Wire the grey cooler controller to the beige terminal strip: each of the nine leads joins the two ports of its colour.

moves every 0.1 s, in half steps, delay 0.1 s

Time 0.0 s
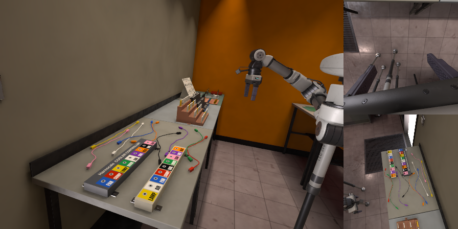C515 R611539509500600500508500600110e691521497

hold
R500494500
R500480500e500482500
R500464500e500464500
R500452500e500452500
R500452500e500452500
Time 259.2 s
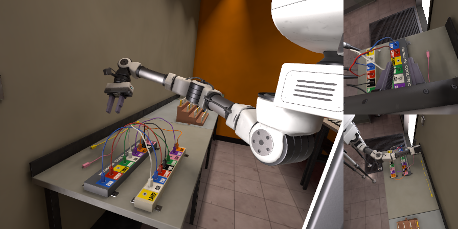C515 R439553431492576435408519534032e526526434

R477510494496532476500e489492491
R475508494496532476500
R475506494495532477500
R475506494495532477500
R476506495495532477500
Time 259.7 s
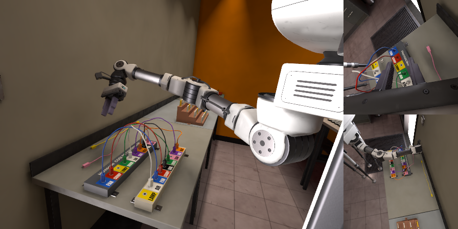C515 R434555429490575435425537554032e523525432

R475504494496532476500
R476504495496532476500
R475506494495532477500
R476508495493532476500e485496487
R479512495493532476500
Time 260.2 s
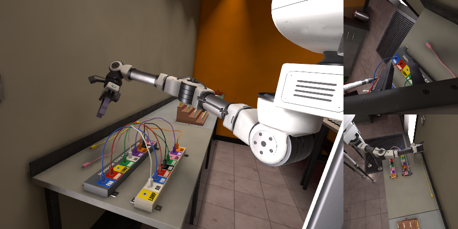C515 R428556428487575435452552570032e518525429

R479512495495532477500
R482518495495532477500
R483518497493532476500
R486520497492532477500
R486520497492532477500
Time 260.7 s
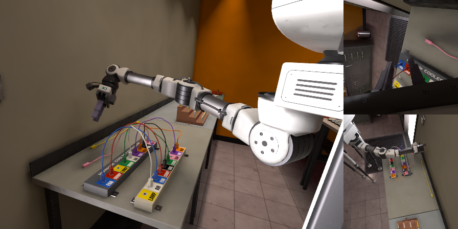C515 R423560427484574435485563576032e515525428

R487522498492532477500
R489522497493532476500
R490524498493532476500e500500500
R493524498492530477500e500510503
R494524500491530476500e501518501
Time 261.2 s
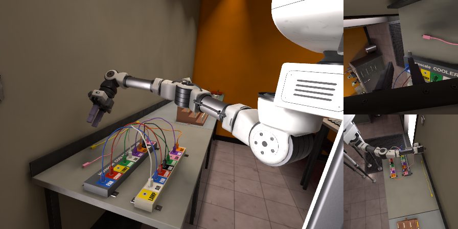C515 R420566426481574435523567570032e514528427

R494524500491532476500
R494524500492532477500
R497524500492532477500
R496524499491530476500
R496524501491530476500
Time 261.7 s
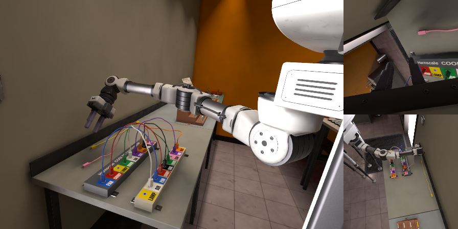C515 R419572426478573435551565556032e515531429

R496524501491532476500e507520504
R497524500489532477500
R497524500489530477500
R497524500489530477500
R496524499491530476500
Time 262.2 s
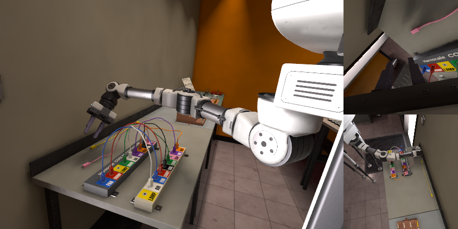C515 R418578426476572435576556533032e516535430

R496524499489532477500
R496524499489532477500
R497526500489530477500
R497524500488530476500
R497524500488530476500
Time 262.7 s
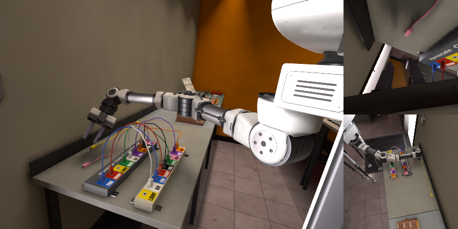C515 R417584426473571435591540506032e518538431

R497524500489530477500
R496524499489530477500
R496524499488530476500
R497524497486530477500
R497524497486530477500
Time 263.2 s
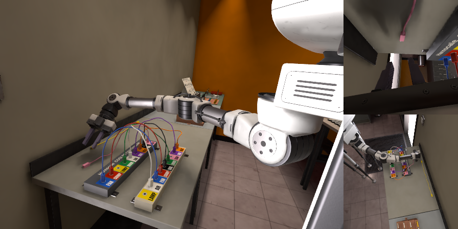C515 R416590425470570435595520477032e518540431

R496526496488530479500
R494532494489526480500e503524500
R493538493492522483500e499532499
R496528496495512489500
R497510497
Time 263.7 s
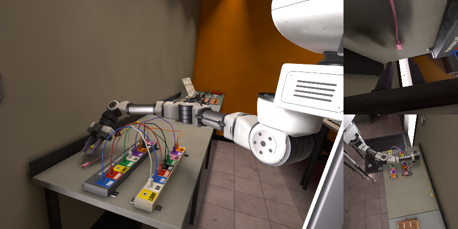C515 R415599424468570436589500455032e519546431

hold
hold
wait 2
R503516497500502500500
R504534493500504500500
R500544492500506500500
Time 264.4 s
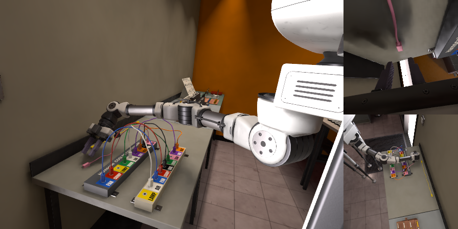C515 R415599424467570436589500454032e519546431

R496538490
R496532493
R497524494
R497516497
R499508499
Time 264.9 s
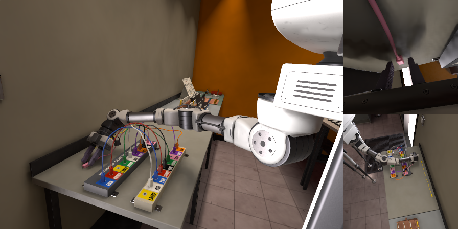C515 R415608422466570437588500452032e520552431

hold
hold
R500500500500502500468
hold
hold
hold
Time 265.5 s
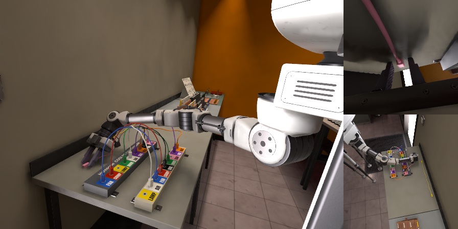C515 R415610422465570437587500451032e520552431

hold
hold
hold
hold
R507482513500500500497
R516462529
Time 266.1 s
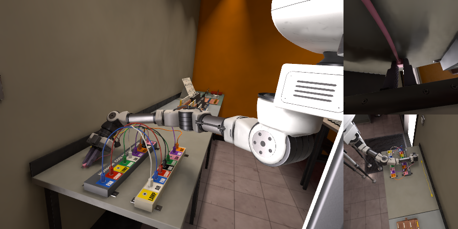C515 R415610422465570437587500451012e520552431

R525440546
R532430553e518460516
R534416559499498501500e518452513
R537408562501498501507
R539404557510494510500
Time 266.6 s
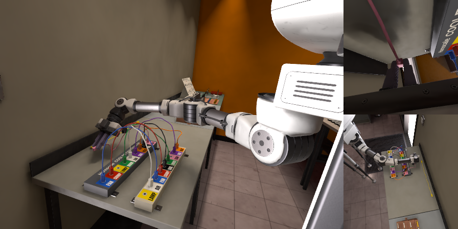C515 R422593434465569437588500452012e524544434

R537404550518490519500
R535400539524486524500e552444522
R532398527526482525500e551438515
R531396515529482525500e552440514
R532398508529482525500e555444511
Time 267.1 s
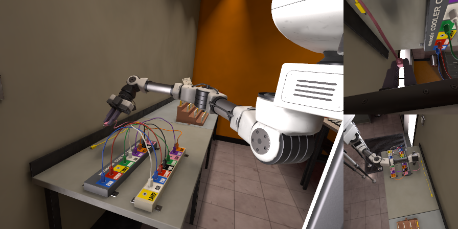C515 R431568444459573446590523464013e536531439

R544404499528482523500e572446508
R558414494529482522500
R577430490531482520500
R589444489531480520500
R599460488531480520500e622476497
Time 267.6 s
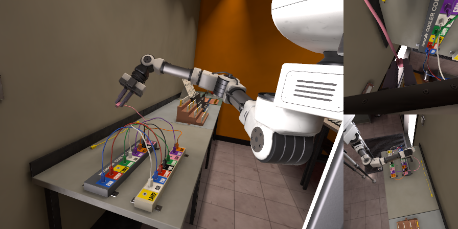C515 R447545443451578460586549490013e561517441

R605472488532480519500e623482490
R606480486532480516500
R608486485531480515500
R608494488532480513500
R609498489535480513500e620516463
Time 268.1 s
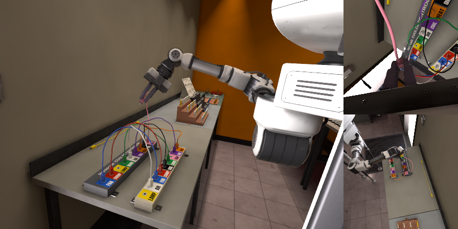C515 R471540440446579472578560517013e586515438

R609502486534480512500e614522457
R609504486534480512500e608530451
R608510488534480509500e606540445
R608518488535480508500e600548440
R605528488535480508500e596558432
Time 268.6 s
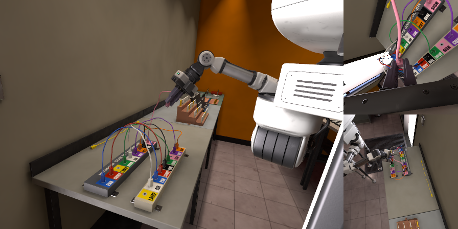C515 R498541437441579487566558548013e615522427

R601538489535480508500
R586558492535480505500
R568576493537480504500
R537596498535482502500e542582443
R508604503537482501500e528572457
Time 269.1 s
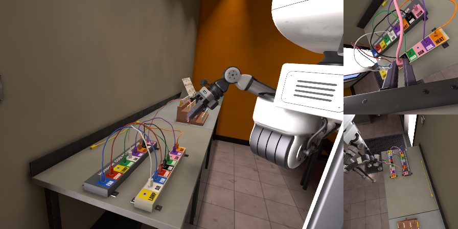C515 R520554435437577501552541575013e636540409

R489608508537482501500e509566472
R477606511538482499500e502566482
R467602515538484499500e490560493
R459594515537484498500e483550505
R453580518531486498500
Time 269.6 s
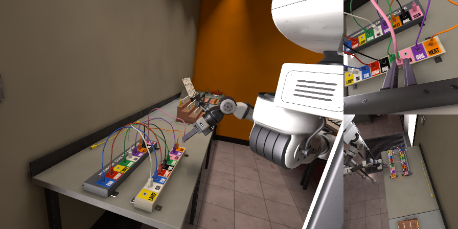C515 R515581437435574516539514591013e638558402

R454564519524490496500
R461548518514494497500
R469536514
R481520507
hold
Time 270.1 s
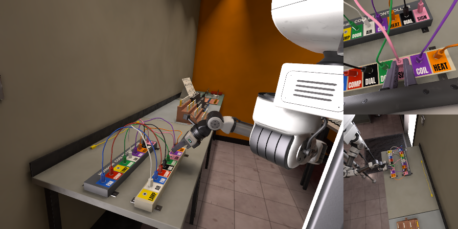C515 R505595441434572522532500595013e632566407

hold
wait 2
R496506501506500497490
R491510503510500496500
R493512501509500497500
R499510501
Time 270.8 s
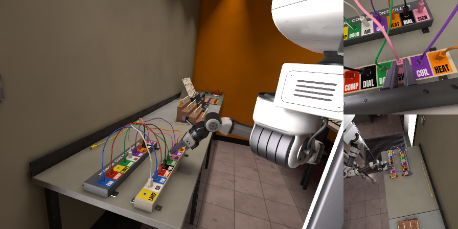C515 R504596441435572525532497595013e630567409

R500510500
R500512500
R500516500
R501520501
R501528501497500497500
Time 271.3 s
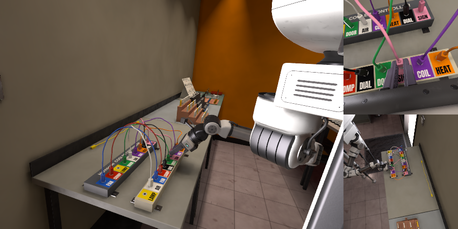C515 R504598441435571526532495594012e630569408

R501534501496500493500
R501542501
R500542503496500490500
R500542503
R500538503493502490500
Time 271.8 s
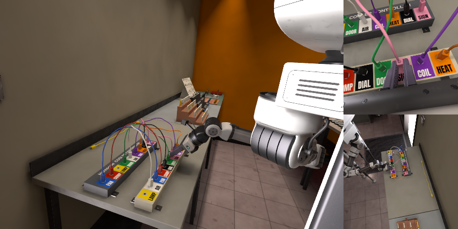C515 R504599441434570527532494595012e630571406

R500522503493502493500
R500508503494502494500
R500502503497500494500
R499498501
hold
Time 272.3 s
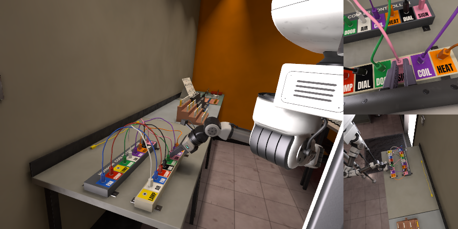C515 R504600441435572526532495594012e630570407

R500498503500500500500
hold
hold
R500506503
R500512503501500501510
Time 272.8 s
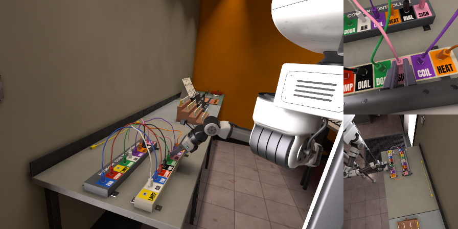C515 R504600441436573525532495595012e630570408

R500510503
R500504503500502500520
R500502503
hold
hold
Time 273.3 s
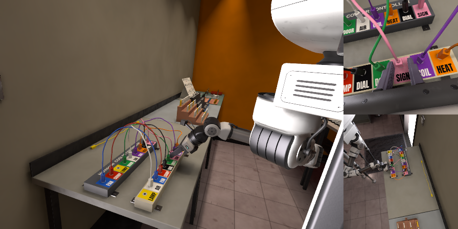C515 R504600441435572526533495594032e630571407

R501496499e503488503
R516480499
R534458495
R551436492
R558422491
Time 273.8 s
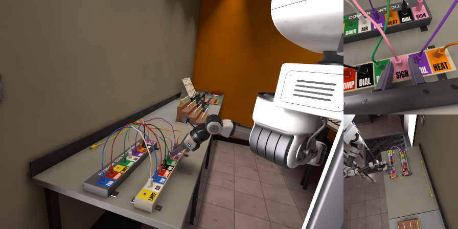C515 R508594441436572526533495594032e635564404

R551408495
R542400498
R538398513500498500500e520438489
R543406531
R551420545
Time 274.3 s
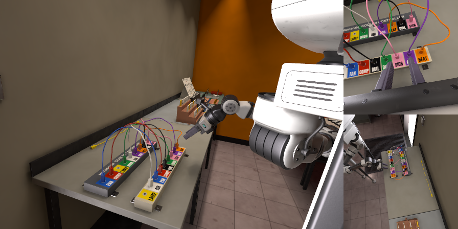C515 R519573441436572526533495594032e641553399

R556436549
R550452546
R542464538e509490489
R524480522
hold
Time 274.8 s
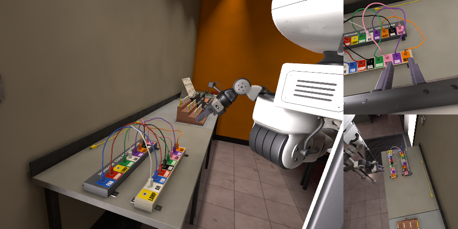C515 R532558452435572526532495595032e644547396

R499498501
hold
R500500500
B501498501
B503495503
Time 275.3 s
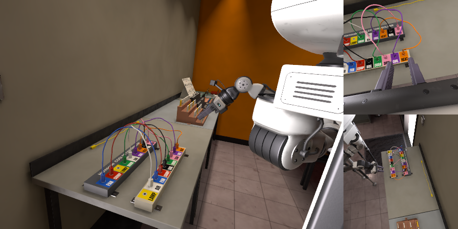C515 R533556453436572526532495594032e644547396

B506490506
B510484509
B513478512
B516473515
B518469518
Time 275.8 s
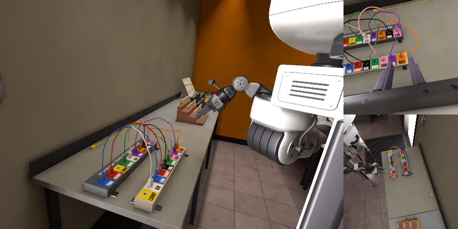C515 R531556459435572524530495595032e644547403

B521465520
B523462522
B525459523
B526457525
B527456526
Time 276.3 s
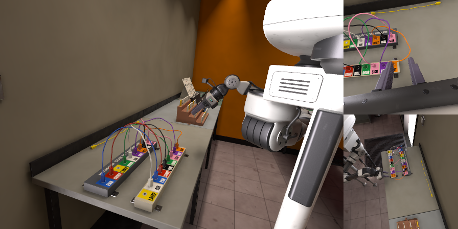C515 R527556474433572519523495597032e644547425

B528455527
B528455526
B528455526
B526456525
B525458524
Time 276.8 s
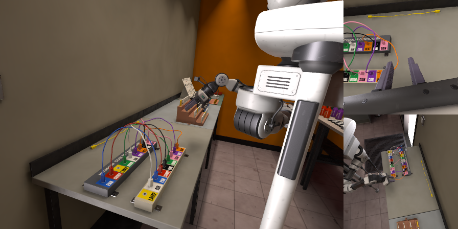C515 R519556491432572513514495599032e640547454

B523461522
B522465520
B519469518
B516473516
B513478513
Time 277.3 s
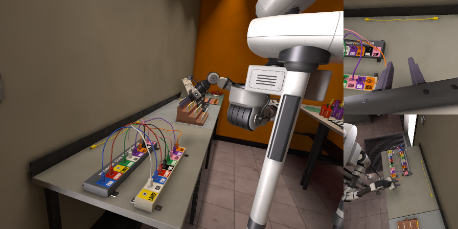C515 R512557505431572508506495600032e635547478

B510483510
B507489507
B503494503
hold
hold
